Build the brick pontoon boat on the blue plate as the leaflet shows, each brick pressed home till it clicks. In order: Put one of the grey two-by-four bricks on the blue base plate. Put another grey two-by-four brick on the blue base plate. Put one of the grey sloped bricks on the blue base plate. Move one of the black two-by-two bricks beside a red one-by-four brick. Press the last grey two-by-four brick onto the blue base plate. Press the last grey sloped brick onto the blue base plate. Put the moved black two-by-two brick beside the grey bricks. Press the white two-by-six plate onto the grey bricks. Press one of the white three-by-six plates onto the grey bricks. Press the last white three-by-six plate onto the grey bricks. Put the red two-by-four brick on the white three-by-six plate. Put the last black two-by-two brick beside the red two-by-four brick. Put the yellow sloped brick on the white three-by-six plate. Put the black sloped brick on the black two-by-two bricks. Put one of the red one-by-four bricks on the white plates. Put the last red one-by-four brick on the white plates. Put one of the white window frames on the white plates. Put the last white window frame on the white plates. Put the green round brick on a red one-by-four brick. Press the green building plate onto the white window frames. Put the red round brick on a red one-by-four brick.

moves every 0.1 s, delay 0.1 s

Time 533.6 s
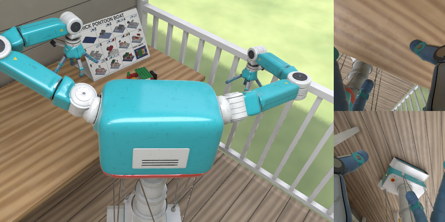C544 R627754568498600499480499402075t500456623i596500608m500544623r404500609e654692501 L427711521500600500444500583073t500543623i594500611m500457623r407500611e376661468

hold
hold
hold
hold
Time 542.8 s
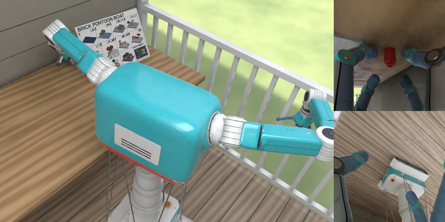C544 R672753494499600500428499431075t500456623i596500608m500544623r404500609e657692424 L390780638518582554414540468045t500530623i530500623m500471623r471500623e400690555

Lt500495500i495500500m500505500r504500500
L500499500t500487500i488500500m500513500r512500500
Lt500487500i488500500r512500500
Lt500496499i493500499m500504499r507500499
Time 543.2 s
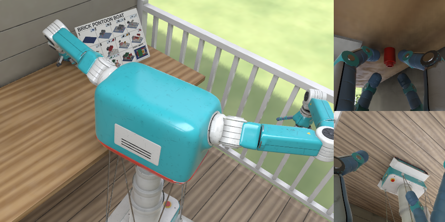C544 R672753494499600500428499431075t500456623i596500608m500544623r404500609e657692424 L391780638518582554414541468026t500519624i521500624m500480624r479500623e400691555

Lt500495498i491500497m500508497r508500497
Lt500490495i485500493m500514493r513500494
Lt500485493i481500490m500520490r518500491
hold
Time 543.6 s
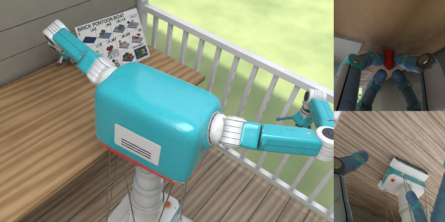C544 R672753494499600500428499431075t500456623i596500608m500544623r404500609e657692424 L390780638518582554414540468014t500517622i517500622m500489620r489500620e400691555

Lm500508496r508500496
hold
L499498499
L498492497
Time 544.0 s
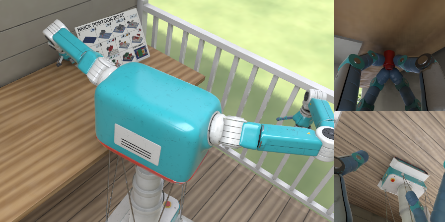C544 R672753494499600500428499431075t500456623i596500608m500544623r404500609e657692424 L390780638518582554414540468008t500516622i517500622m500494618r493500618e400691555

L497485493
L496478487500501500500
L493475481499501500500
L488476471498503500500
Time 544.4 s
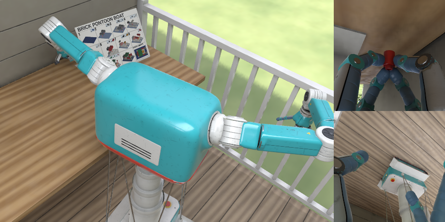C544 R672754494499600500428499431075t500456623i596500608m500544623r404500609e657692424 L389773634519582554414540469008t500516622i517500622m500494618r493500618e398685552

L485478463498507501500
L485480457497511501500
L490480456495514502500
L496482457494517503500
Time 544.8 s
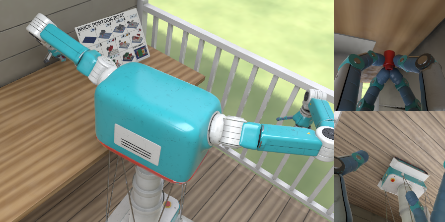C544 R672753494499600500428499431075t500456623i596500608m500544623r404500609e657692424 L383764617523584548410538478008t500516622i517500622m500494618r493500618e391676539

L501485461493520504500e492490472
L506487465494521504500
L511488468495521504500
L517489471497521503500
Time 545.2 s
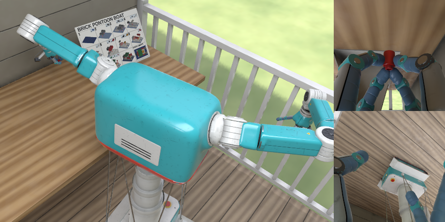C544 R672753494499600500428499431075t500456623i596500608m500544623r404500609e657692424 L384758601530589533405531502008t500516622i517500622m500494618r493500618e387671526

L524491475498522501500
L529492478499522500500
L533492480500522499500i482501490
L535492481500522499500i482501490
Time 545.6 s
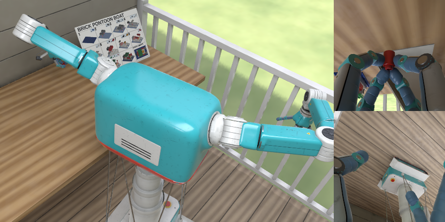C544 R672753494499600500428499431075t500456623i596500608m500544623r404500609e657692424 L398754588538591519412530536008t500516622i517500622m500494618r493500618e386666518

L538493481500522499500i482501490
L541494482500522498500i482501490e498500494
L543494482500522498500i482501490e498502497
L545494483500521498500i482501490e500501501
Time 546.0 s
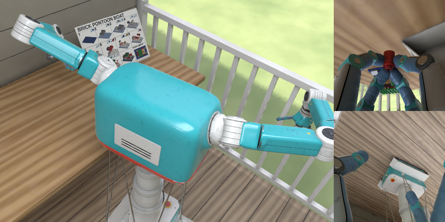C544 R672753494499600500428499431075t500456623i596500608m500544623r404500609e657692424 L413752581543590507426531560008t500516622i517500622m500494618r493500618e386666515

L547496484500519498500i482502490
L549497487500516497500i482502490
L549498491499513497500i482502490
L549500497499511496500i482502490
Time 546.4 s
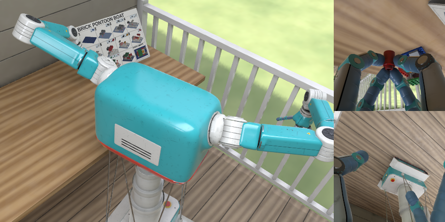C544 R672754494499600500428499431075t500456623i596500608m500544623r404500609e657692424 L433751574546588495446533577008t500516622i517500622m500494618r493500618e386666517

L549501502499510496500i482502490
L549502507499508496500i482502490
L549504510499507495500i482502490
L549505512499506495500i482502490
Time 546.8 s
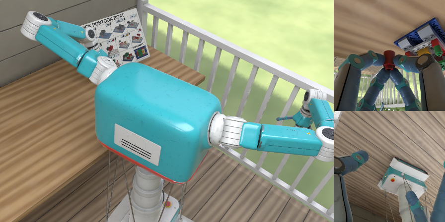C544 R672753494499600500428499431075t500456623i596500608m500544623r404500609e657692424 L458752576551585486461537584008t500516622i517500622m500494618r493500618e390671534

L548506513499505496500i482502490
L547508511500504497500i482502490
L544509509500502497500i482502490
L535513505500501498500i482502490e520511528
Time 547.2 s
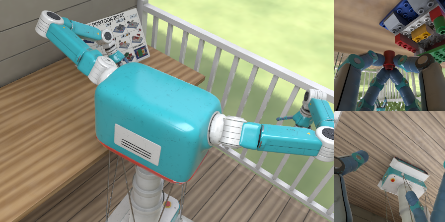C544 R672753494499600500428499431075t500456623i596500608m500544623r404500609e657692424 L476755580553583482468540586008t500516622i517500622m500494618r493500618e396676547

L526516501i482502490
L517515500i482502490
L510512499i482502490
L505506499i482502490
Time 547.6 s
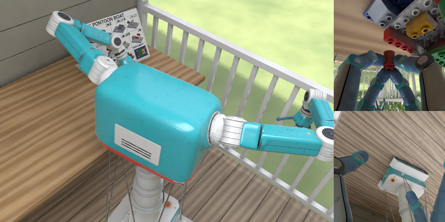C544 R673754494499600500428499431075t500456623i596500608m500544623r404500609e657692424 L486762581554582481469540586008t500516622i517500622m500494618r493500618e404681557

L501501499i482502490
Li482502490
Li482502490
Li482502490
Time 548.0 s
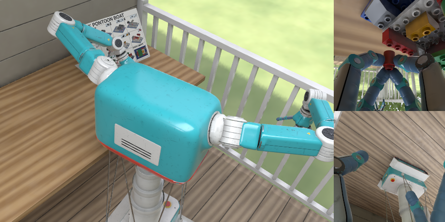C544 R672753494499600500428499431075t500456623i596500608m500544623r404500609e657692424 L487763581554582481468540586008t500516622i517500622m500494618r493500618e405682558

L501502500500500503500i482503490
L501504500500500505500i482503490
L501505500500500504500i482503490
L500504500i482503490
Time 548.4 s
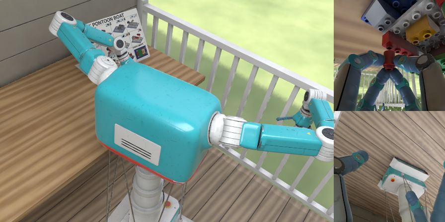C544 R673754494499600500428499431075t500456623i596500608m500544623r404500609e657692424 L487765581550584481467539586008t500516622i517500622m500494618r493500618e406682559

L499503499i482503490
L499503499i482503490
Li482503490
Li482503490
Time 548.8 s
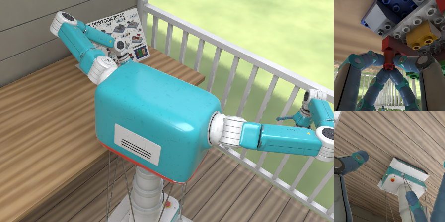C544 R672753494499600500428499431075t500456623i596500608m500544623r404500609e657692424 L487767581550585481466539586008t500516622i517500622m500494618r493500618e407683560

Li482503490
Li482503490
L500500500i482503490
L500502500i482503490
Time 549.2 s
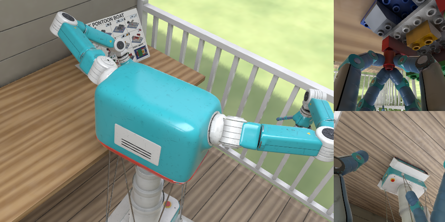C544 R672754494499600500428499431075t500456623i596500608m500544623r404500609e657692424 L487767581550585481466539586008t500516622i517500622m500494618r493500618e407683560

L500505499i482503490
L501506499i482503490
L501506499i482503490
L501507499t499489495i483503491
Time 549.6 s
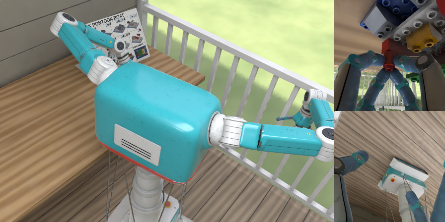C544 R672753494499600501428499431075t500456623i596500608m500544623r404500609e657692424 L487768581550585482466539586008t500516622i517500622m500494618r493500618e407683561

L501506499t499489495i483503491
hold
hold
L500502499t500494497i491500496m500503498r503500498
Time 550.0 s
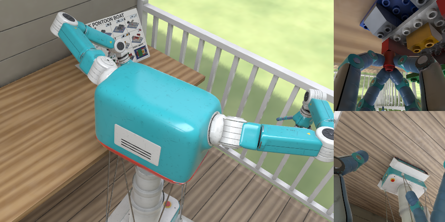C544 R672753494499600501428499431075t500456623i596500608m500544623r404500609e657692424 L487768581550585482466538586008t500516622i517500622m500494618r493500618e407684561

L500499500t500501500i499500500m500501500r501500500
L499498500t500502500i501500500m500499500r498500500
Lt500503500i502500500m500497500r497500500
Lt500503500i503500500m500496500r496500500
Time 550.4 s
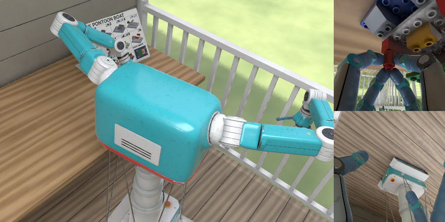C544 R672754494498600500428499431075t500456623i596500608m500544623r404500609e657692424 L487767581550585481466539586012t500518622i518500622m500493618r491500618e407683561

Lt500506500i507500500m500490502r491500502
Lt500507501i508500501m500487504r488500504
Lt500505501i505500501m500488504r489500504
L500497499500500499500m500491503r491500503
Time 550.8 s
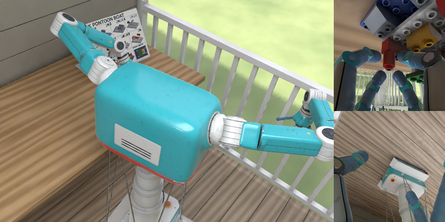C544 R672753494499600500428499431075t500456623i596500608m500544623r404500609e657692424 L487768581550585481466539586028t500524623i525500623m500483620r482500621e407683560

L499491499500500497500m500494502
L497484500500500495500
L493476500
L489471499500499500500r499500500
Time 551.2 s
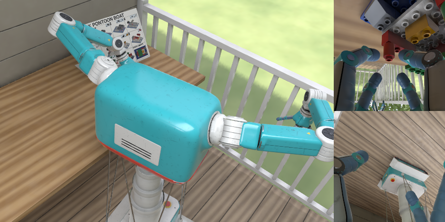C544 R672753494499600500428499431075t500456623i596500608m500544623r404500609e657692424 L486762581554582481468540586037t500526623i526500623m500475623r476500623e404681557

L483466498501495504500m500499500r499500500
R500499499 L476465497502492507500
L471467495503490509500
L468469494502489511500
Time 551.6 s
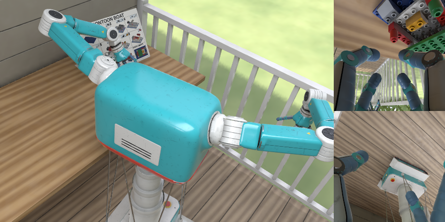C544 R673754494498600500428499431075t500456623i596500608m500544623r404500609e657692424 L478749581549586488458536584038t500526623i526500623m500475623r475500623e398676549

L465471492501489512500
L464473492501489511500
L464475491501489511500
L464478490500489511500
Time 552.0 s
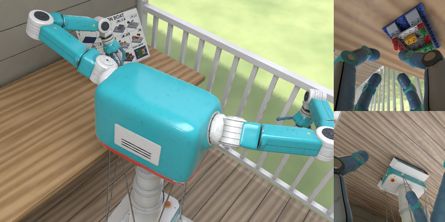C544 R673754494498600500428499431075t500456623i596500608m500544623r404500609e657692424 L462737578535594497439525575038t500526623i526500623m500474623r475500623e391670535

L466481490500490510500
L470485491500491509500
L476489492499493507500e495500483
L481492494499495506500e496502488
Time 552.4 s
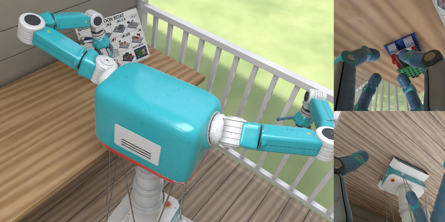C544 R673754494499600500428499431075t500456623i596500608m500544623r404500609e657692424 L448730574521598502426515566038t500526623i526500623m500474623r475500623e387668522

L490495497
L497498498
hold
hold
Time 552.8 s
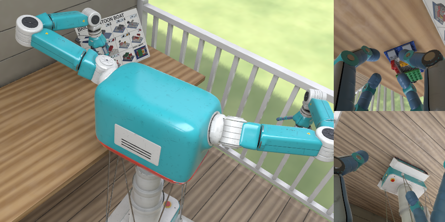C544 R673754494498600500428499431075t500456623i596500608m500544623r404500609e657692424 L444729573517599502423512563038t500526623i526500623m500474623r475500623e386668519

hold
hold
hold
hold
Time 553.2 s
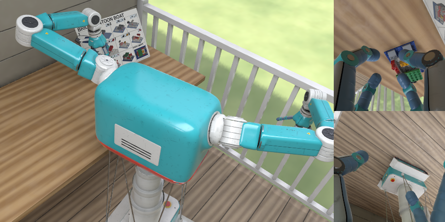C544 R673754494499600500428499431075t500456623i596500608m500544623r404500609e657692424 L444729573517599502424512563038t500526623i526500623m500474623r475500623e386668519

hold
hold
hold
hold
